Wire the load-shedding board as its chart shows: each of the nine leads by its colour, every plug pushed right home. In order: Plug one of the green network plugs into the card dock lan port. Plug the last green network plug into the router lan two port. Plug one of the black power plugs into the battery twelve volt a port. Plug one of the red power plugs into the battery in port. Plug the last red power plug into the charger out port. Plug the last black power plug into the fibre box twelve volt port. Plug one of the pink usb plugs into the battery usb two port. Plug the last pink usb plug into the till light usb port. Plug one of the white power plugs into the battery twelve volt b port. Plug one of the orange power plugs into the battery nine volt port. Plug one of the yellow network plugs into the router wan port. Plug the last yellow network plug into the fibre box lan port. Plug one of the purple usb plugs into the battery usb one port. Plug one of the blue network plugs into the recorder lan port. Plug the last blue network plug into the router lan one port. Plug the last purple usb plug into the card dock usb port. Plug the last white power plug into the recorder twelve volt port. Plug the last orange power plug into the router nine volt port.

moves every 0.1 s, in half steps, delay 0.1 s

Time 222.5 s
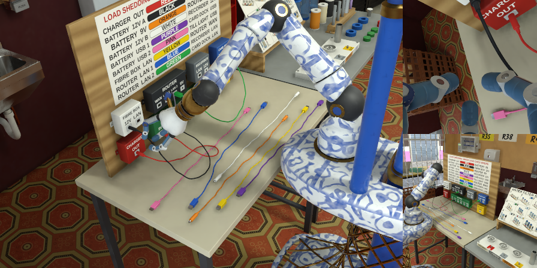C537 R451694502429570507570571499028t500479646i519511646m481511647e550620549

R502522468498452473500
R499524469501454476500
R498528470504454475500
R498532470508452473500
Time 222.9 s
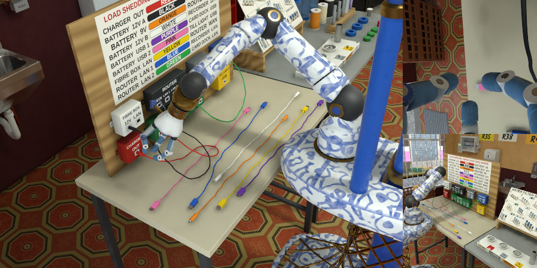C537 R452700495445583486579556526028t500478646i519511646m481511647e546627555

R498540470511452473500
R497548468512450474500
R497556468517448475500
R497566468520450477500
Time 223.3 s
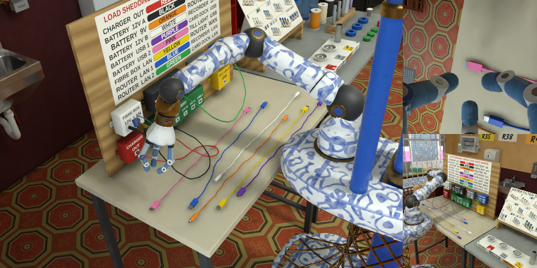C537 R452710488471593478573536558028t500478646i519511646m481511647e534642554

R497570470519456482500
R499566479515466487500
R499550489510478493500
R499530494507490498500
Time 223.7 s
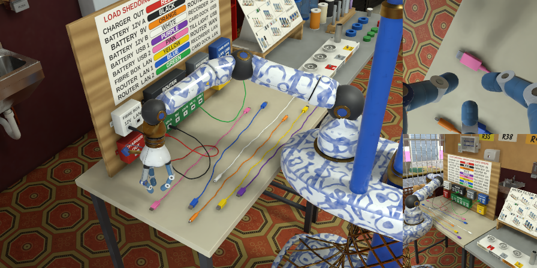C537 R452724482490598485555518582028t500478646i519511646m481511647e524654542

R501514498
hold
hold
hold
hold
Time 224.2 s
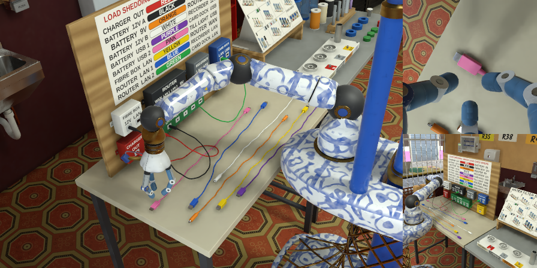C537 R452727482491599486553516583028t500478646i519511646m481511647e522657539

hold
R499502502t500505498i493496497m507496497
R497506500t500501500i499499500m501499500
R497508500t500506498i492495496m509495496
R496508502t500511495i486491492m515492492
R496508502t500499501i502501501m498501501
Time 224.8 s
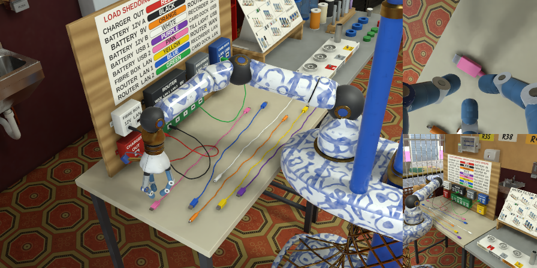C537 R451728482491599486553516583021t500481645i516509645m484509645e522657539

R496510502
R499510502498500499500t500492504
R499508502m495503502
R496508502i502501501
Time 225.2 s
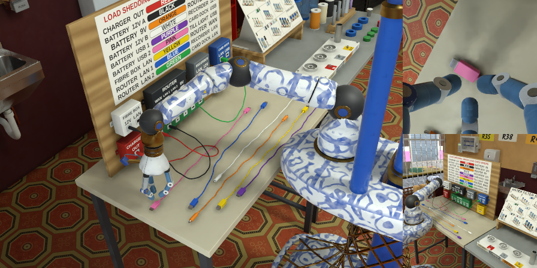C537 R451731482491599486553517583021t500481646i516509646m484509646e522659539

R497510500
R497510500
R497508500
R497508500
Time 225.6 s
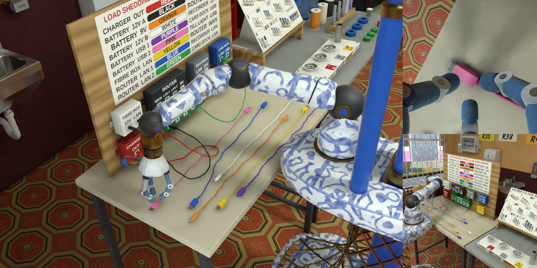C537 R450733483491599486553517583024t500480647i518510646m483510646e521660538

R500508500
R500508500
R500506500
R501506498
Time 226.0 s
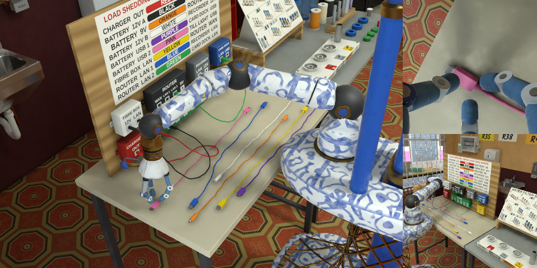C537 R449735483491599486553517583024t500480647i518510646m483510646e521661538

R503504500
R503504500
R503504500
R501506498
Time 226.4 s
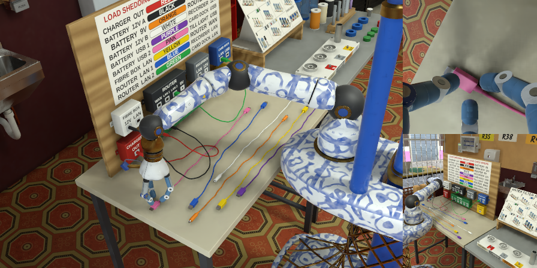C537 R450736483491599486553517583024t500480647i518510646m483510646e521662538

R501504498
R501504498
R503504500
R503504500
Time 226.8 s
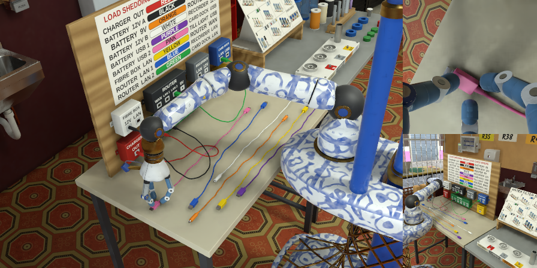C537 R450737482491599486553517583024t500480647i518510646m483510646e521662538

R500504500
R501504498
R500500500
hold
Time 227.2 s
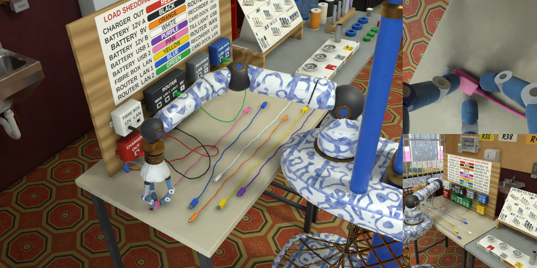C537 R450738482491599486553517583024t500480646i518510646m483510646e521663539

hold
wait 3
R498498499t500499500
R498498496
R496502495500502500500
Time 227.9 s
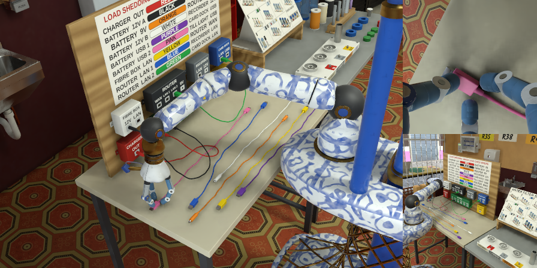C537 R450738482491599486553517583024t500480647i518510646m483510646e521663538

R498504496
R500504497
R498506499
R498506499t500500501
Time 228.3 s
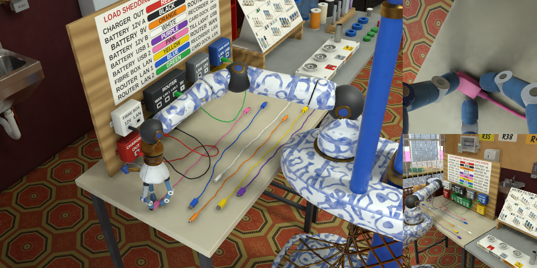C537 R450738481491599486554517583025t500479646i518510646m483510646e520663537

R498506499t500500501
R498506499
R498508499
R500508497t500498501
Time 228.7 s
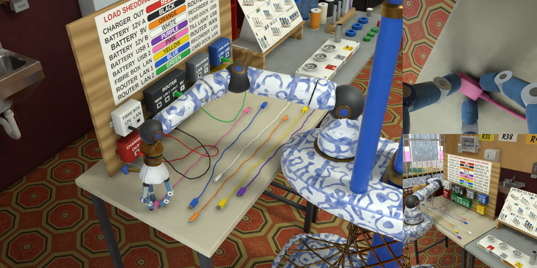C537 R449738481491598485554517582023t500481646i518510646m483510646e520663537

R498508499t500497501
R498508499t500496502
hold
R500506500
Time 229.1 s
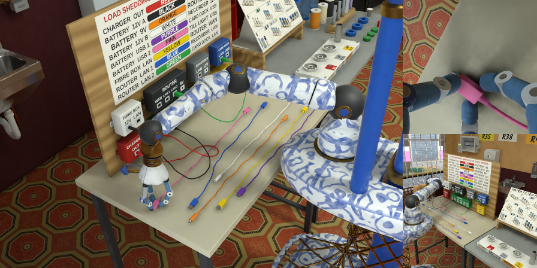C537 R449739480491598485554517582024t500481646i517510646m483510646e520664536

Rt500497501
hold
hold
hold
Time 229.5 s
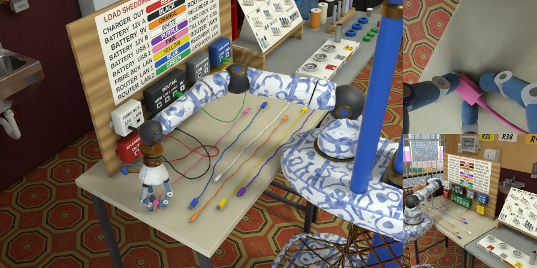C537 R449739480491598485554517582024t500479646i517510646m483510646e520664536

hold
Ri501501501
Ri500500501m501500500
Rt500499500i496498500m504498500
R500506497
R498506496499500502500i496498500
R498504499495500504500t500500501i499500499m501499499
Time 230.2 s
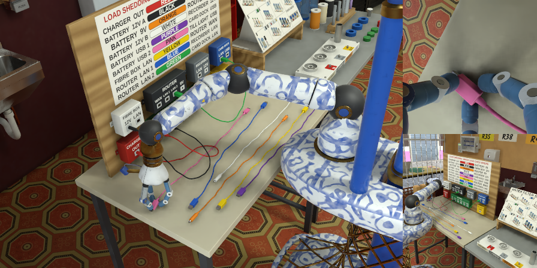C537 R449739480491599486554517583022t500479646i515509646m484509647e520664536

R500504500490500507500t500504499i494496497m506496497
R502504501483500509500t500506498i493495496m508495496
R502500504480500513500m509495496
R500498503480500513500t500506498i491496496m509496496
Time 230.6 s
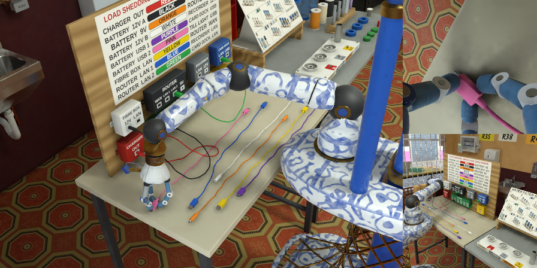C537 R449739480486597478553526581019t500481646i514508646m485508646e521664542

R502492501487500507500t500505498i490496495m510496495
R502486501t500504498i488496495m511497495
R500480500t500504498i487496494m513496494
R500476500i486496493m514496493
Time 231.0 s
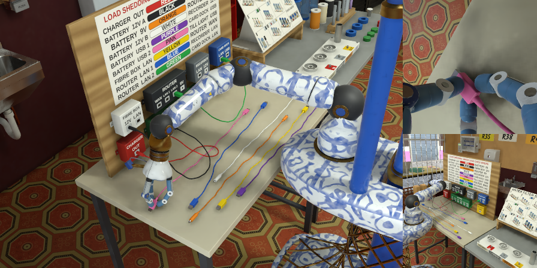C537 R449737480480593470551536578015t500485644i514506645m486506645e524664549

R502482501i486496493
Ri485496493
Ri485497493m515497493
hold
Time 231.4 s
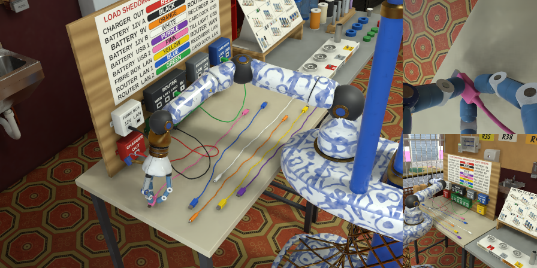C537 R449734480480593469551536578014t500486644i514506645m486506645e525662549

hold
Rt500502499
hold
Ri484498493m516497493
R507498498500502500500t500507497i479495489m521495489
R523494493501504498500t500510495i474492484m526492484
R550490488502510497500t500510495i473491483m527492483
R582484482506518495500
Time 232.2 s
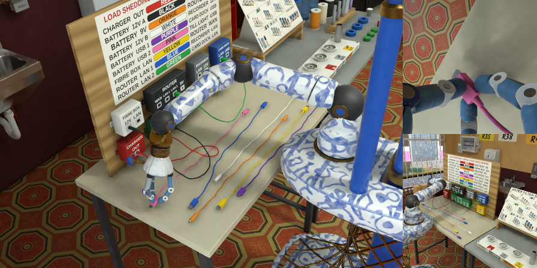C537 R451733479480593470552536577012t500488643i513506645m486506645e525661550

R602482485508524493500t500505497i472492482m528492482
R610484498507526490500t500505498
R609486516509528489500t500504498e539436515
R607488531510530487500e544440518
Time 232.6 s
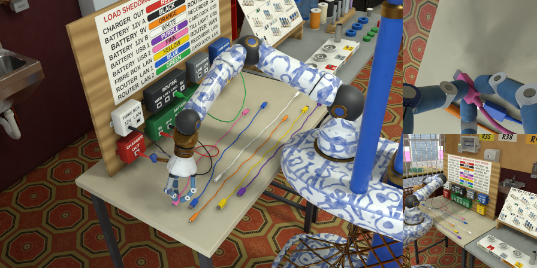C537 R471730477479595478566531569010t500490642i513506645m487506645e532646553

R601492549508530486500t500504498e551442522
R593494566507530488500m528493482e561446529
R583494579507532488500t500503499i472493482m529493482
R574494587504532488500
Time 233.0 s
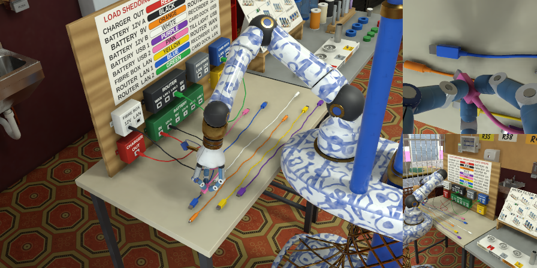C537 R493729488482598488582522553010t500490642i513506645m487506645e544632558

R565496593503530490500t500502499
R557494597503530492500m528494482
R551494602502530494500t500502499i472494482e585478540
R543494606501530496500e590486541
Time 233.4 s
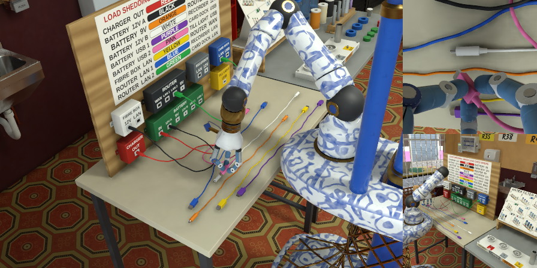C537 R508728508486599494593516532011t500489642i513506645m487506645e562623566

R539494610501532498500t500501500e593486533
R533494608502532501500m528495482
R526492611499532504500i472495482
R521492614500532507500t500501500
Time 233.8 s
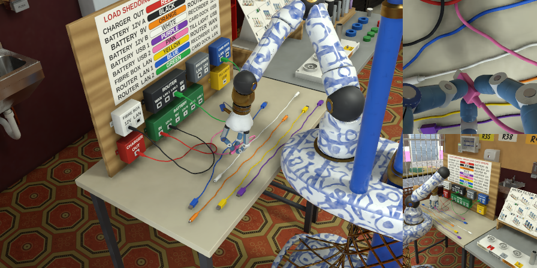C537 R517726532485599497598515509011t500489643i513506645m487506645e582620574

R515490615501532511500
R508490614503534515500t500500501i471495482m529495482
R500490616504536518500e564500499
R488492614506536525500e546500495
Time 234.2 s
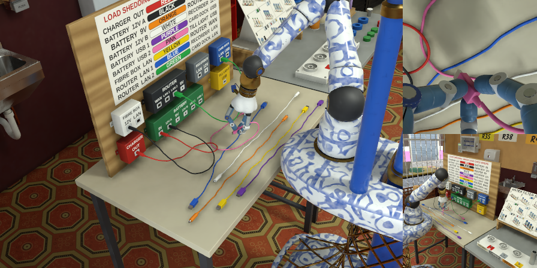C537 R521724557476597502596523485011t500489643i513506645m487506645e601619576

R476494610510538530500e523488487
R462498599513538535500e494482485
R452504586516534538500e482504507
R442508569519530537500e492554550
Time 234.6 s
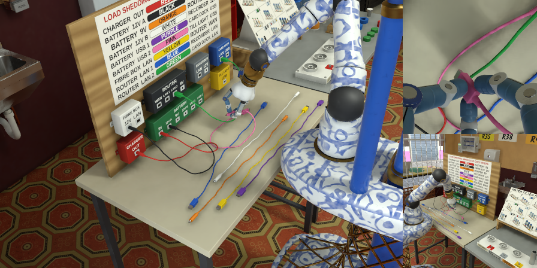C537 R516723582459590516581544461011t500489643i513506645m487506645e607619575

R435510559521526539500
R434510547520522536500
R440508535518518529500
R459506521512510517500
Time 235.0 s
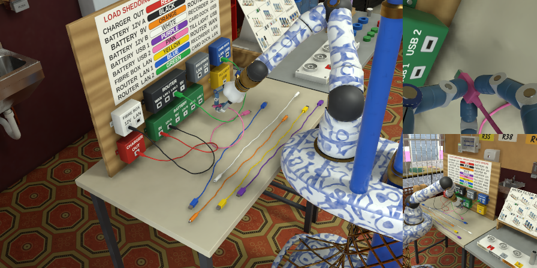C537 R503725596442573537558568456011t500489643i513506645m487506645e605635587

R477504510
R490500503
R496500499500500503500t500499500
hold
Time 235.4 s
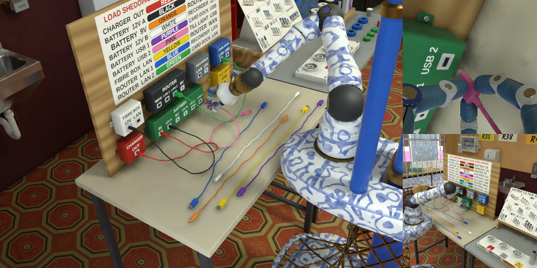C537 R497726599439567543551574457011t500489643i513506645m487506645e602642592

hold
hold
R498500503505500504500
R494500508511502509500
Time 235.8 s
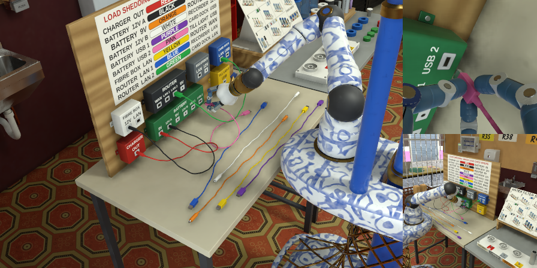C537 R496726599438566543550575457012t500488643i513506645m487506645e602643592

R490498510513502513500
R488498509512500514500
R491500508508500509500
R492502507
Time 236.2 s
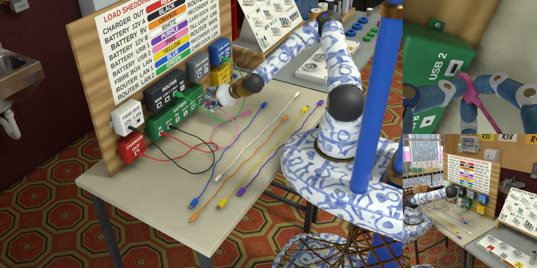C537 R494726601434557548544582463012t500488643i513506645m487506645e603650595

R490502503502500501500
R490504503
R492504504
R495502504
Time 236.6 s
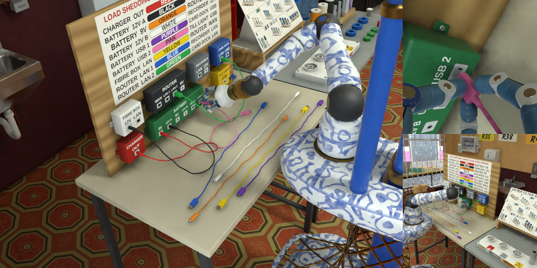C537 R492726602433555549543583465012t500488643i513506645m487506645e601652596

R495500504
Rt500499501
hold
hold
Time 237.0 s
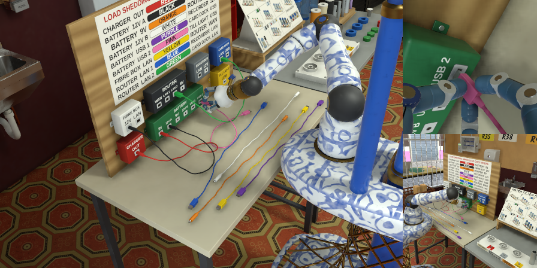C537 R492727602433555549543583465012t500488643i514507645m487507645e601652596

R500500500
R503500500
R504500498
R505500496
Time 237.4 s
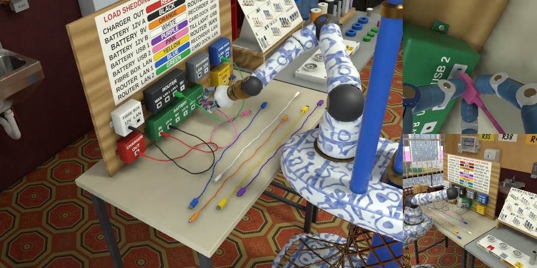C537 R492727602433555549543583465012t500487644i513507645m487507645e601652596

R504500498
hold
hold
hold
R500500500498500496500
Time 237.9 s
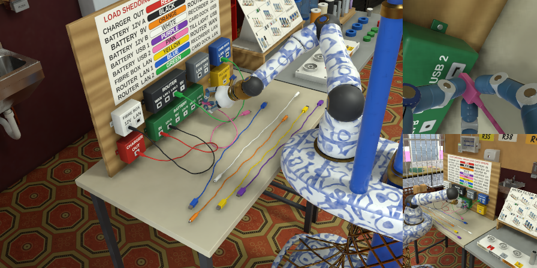C537 R493727602433555549543583465012t500487644i513507645m487507645e602652596

R500500500496500495500
R500498500496500492500
R499496502496500492500
R497498500496500495500
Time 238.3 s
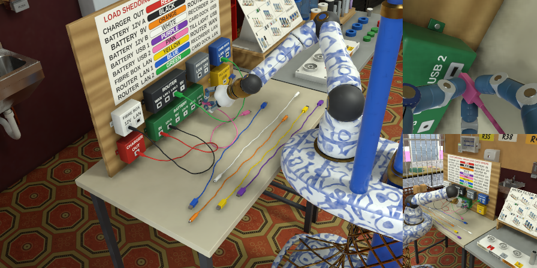C537 R493727602435559548546580463012t500487644i513507645m487507645e600649595

R496500502
R495500504
R494498505
hold
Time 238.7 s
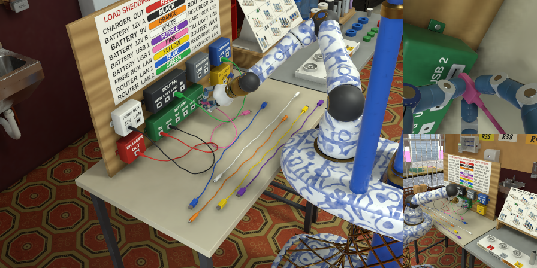C537 R492727603436561547547579462012t500487644i513507645m487507645e599647594

hold
hold
R495500504
R494500505
R494500505503500502500
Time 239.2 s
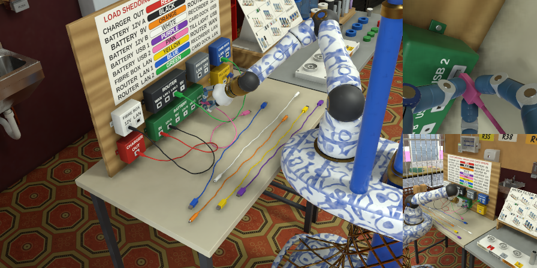C537 R492726603436561547548579462013t500487644i513507645m487507645e599647594

R495500506505500506500
R495500506507500510500
R495500506511500516500
R495500506513500520500
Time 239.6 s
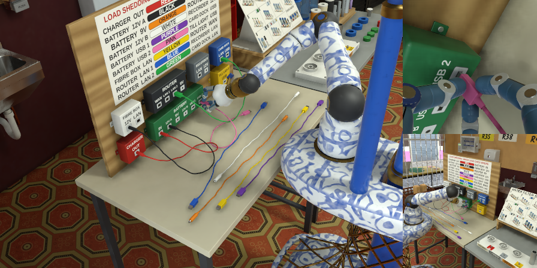C537 R491727603434557549545582464013t500487644i513508645m487508645e600650595

R495500506514500521500t500512493i477487485m523486485
R492498507515502519500
R491498508512502517500
R492500507507500510500t500503498i477493486m525491485
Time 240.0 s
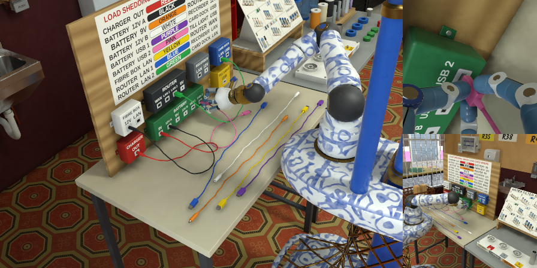C537 R491726604427543554533590472007t500494640i513503644m486505645e602661598

Ri476493486
R490498507i476494486
Rm526492484
Rt500502499
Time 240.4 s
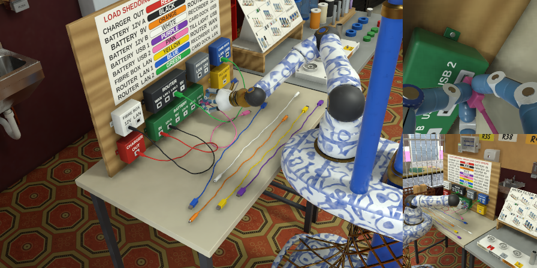C537 R491726604426539554530592475007t500494640i513504644m486505645e603665599

hold
Ri476495486m525493485
Ri475495486
R491498508t500501500m526493485
hold
Rm526493484
